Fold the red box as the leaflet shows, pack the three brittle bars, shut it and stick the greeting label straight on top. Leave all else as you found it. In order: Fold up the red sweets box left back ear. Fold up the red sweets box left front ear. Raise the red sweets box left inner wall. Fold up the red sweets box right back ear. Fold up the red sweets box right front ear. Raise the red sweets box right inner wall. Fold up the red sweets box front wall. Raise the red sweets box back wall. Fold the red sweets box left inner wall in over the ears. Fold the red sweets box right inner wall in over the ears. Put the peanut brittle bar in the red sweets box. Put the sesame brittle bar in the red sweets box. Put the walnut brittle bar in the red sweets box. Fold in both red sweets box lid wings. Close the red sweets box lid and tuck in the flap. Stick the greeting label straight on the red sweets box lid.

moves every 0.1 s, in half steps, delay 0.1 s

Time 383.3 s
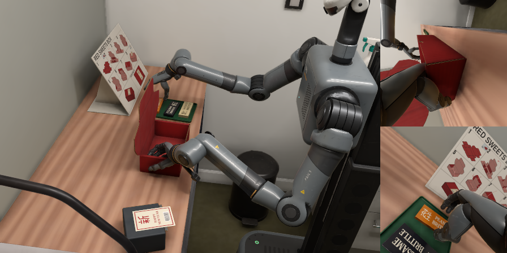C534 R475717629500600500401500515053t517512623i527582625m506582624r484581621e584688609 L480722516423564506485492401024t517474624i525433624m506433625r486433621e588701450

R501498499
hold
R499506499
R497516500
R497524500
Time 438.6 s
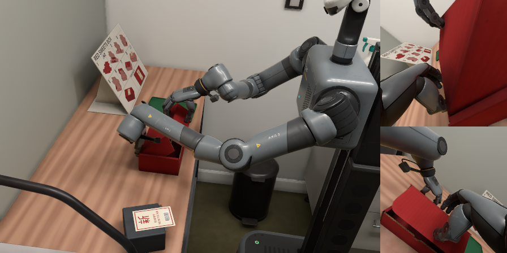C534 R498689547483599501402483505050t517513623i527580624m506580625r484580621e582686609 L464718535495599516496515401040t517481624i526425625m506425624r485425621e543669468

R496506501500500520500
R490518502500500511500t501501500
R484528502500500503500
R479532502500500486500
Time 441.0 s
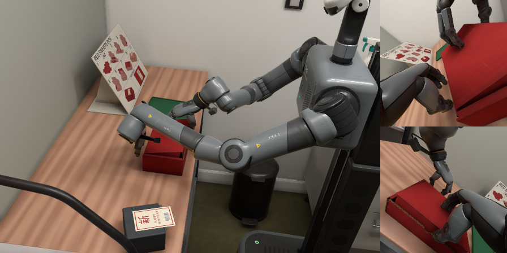C534 R502704546494600501400494506061t517509624i527584625m506587625r485579621e585689609 L464718535495599516496515401040t517482624i526425625m506425624r485425621e543669468

R507514498498500482500m500497500
R504516499498500484500
R501516499498500490500
R500514500500500494500
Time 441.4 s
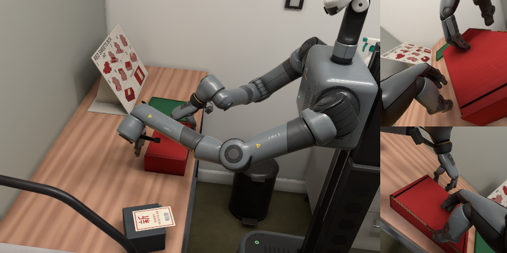C534 R503707546507600500400507506060t517509624i527584625m506587625r485579621e583689606 L464718535495599516496515401040t517482624i526425625m506425624r485425621e543669468

R501514501500500494500i500501500m500498500
hold
hold
R503496500m500498501e493494504 L489482500
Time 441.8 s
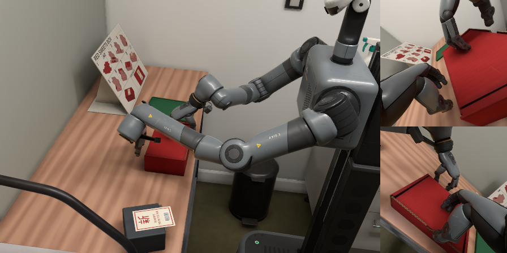C534 R503707546509600499401509505060t517509624i527583625m506586624r485579621e583689606 L465718535494599516496515401040t517482624i526425625m506425624r485425621e543669468

R503478503501498496500t500503500i500497500m500496501r500497500 L482464496500498500500t500498500i500502500m500502500r500502500
R496474510499486501500t500508500i499491500m500493500r500495500 L485466463503484503500t500495499i500504499m500501500
R496480518496472507500t500512500i499488500m500488500r500495500 L497478428509472506500t500498500i500501500m500501500
R496482524493466510500t500511500i499490500m500489500r500495500 L504482409511466508500
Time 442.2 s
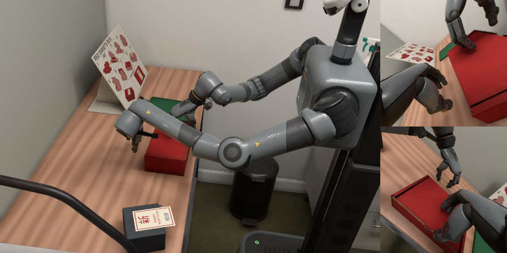C534 R503704547510600499400510501053t517512624i527580625m506582625r485577621e582687608 L462713533493598516501516401036t517480623i526427625m506426624r485426621e543669465

R493482530493466510500t500503500m500495500r500495500 L506482408511466508500i500499500
R491484536494468509500t500503500m500497500 L507484412511466508500
R491484538494468509500i500498500 L510486415511466508500
R492484537494466509500t501512498i499493499m500495499 L526488419511466508500
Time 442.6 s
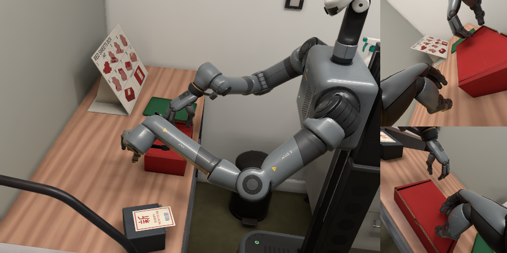C534 R501700553503600497403502475034t517520624i526571625m506572625r485571621e587685617 L462709513482596521525525406036t517479623i526427625m506426624r485427621e555679446

R492482534493466510500t500502500i500499500m500499500 L543488422511466508500
R492482534493468510500i500502500 L555488428511466508500
R493484535494468509500 L563490435510466507500
R492484537494466509500 L566492441511466505500
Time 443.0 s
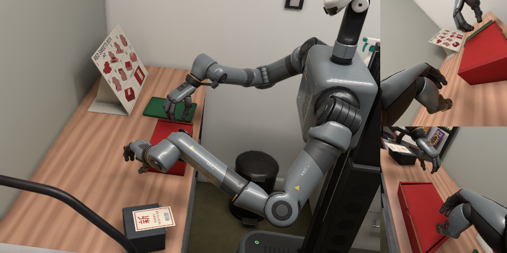C534 R499697561497600492413494451027t517525624i525568625m506569625r485570621e591682624 L470706496470593523546535419036t517479624i526427625m506427624r485427621e574687432

R489484537494466509500 L566492441511466508500
R489484537494466509500 L566492441511466508500
R491484536495468511500 L564492440510466507500
R491484536495468511500 L566494438510466507500
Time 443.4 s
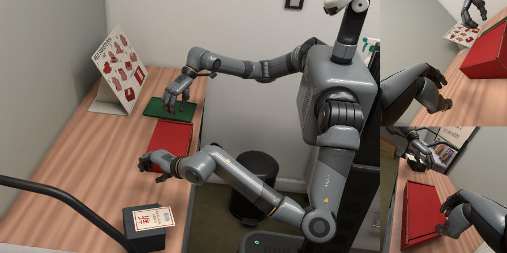C534 R497694568494599488427487433030t517524624i526570625m506570625r485570621e593677629 L483704484460589522561544434036t517479624i526427625m506427624r485427621e599693427

R492484534494466509500 L566494441510466507500
R493486530494466509500 L566494441510466507500
R495492523494468509500 L564494440510466507500
R497496511497480506500 L564494440513466507500
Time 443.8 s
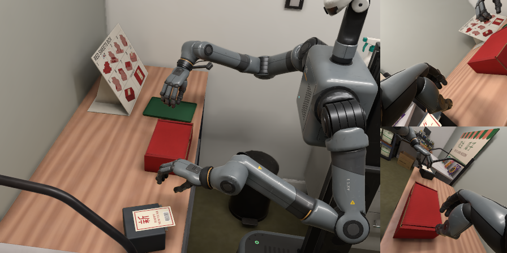C534 R495690576490598481450478416030t517524624i526570625m506570625r485570621e591674631 L498701469449584517574553458036t517479624i526427625m506427624r485427621e624697434

L564494440513466507500
L564496440510466507500e592482567
L559496443509466506500e582464527
L522506463506466503500e536488526
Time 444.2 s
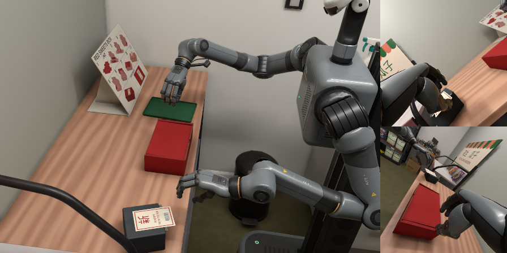C534 R495689577489597478459476412030t517524624i526570625m506570625r485570621e590674631 L512699456440580509578560483036t517479624i526427625m506427624r485427621e646695447

R499500499 L484520485501468499500e483528561
L465526496501470496500e456546580
L463526498500470494500e450540580
L465524496500470494500e449532576
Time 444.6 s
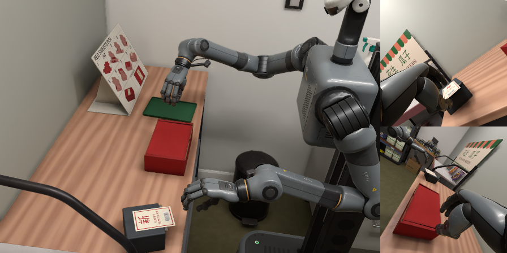C534 R495689577489597478458476412030t517524624i526570625m506570625r485570621e590674631 L512701450440580497580561504036t517479624i526427625m506427624r485427621e647697458

L470520496501472496500e452522567
L482512496500482497500e471512541
L493504499
hold
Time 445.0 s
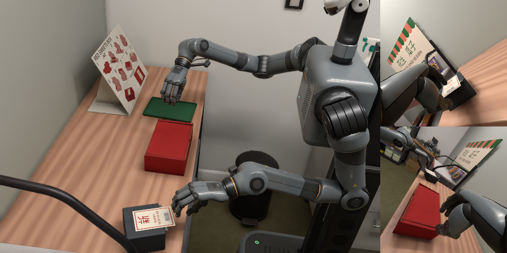C534 R495689577489597478458476412030t517524624i526570625m506570625r485570621e590674631 L506706449444582486579558520036t517479624i526427625m506427624r485427621e637702471

hold
hold
hold
L483516500e489504489
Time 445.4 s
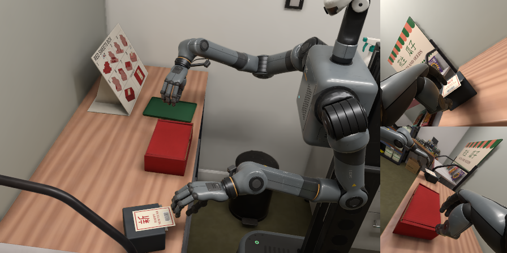C534 R495689577489597478458476412030t517524624i526570625m506570625r485570621e590674631 L506706449444582486579558520036t517479624i526427625m506427624r485427621e637702471

L469530500e478508476
L467524496e475508468
L470508493e477506461
L473500493e475504457
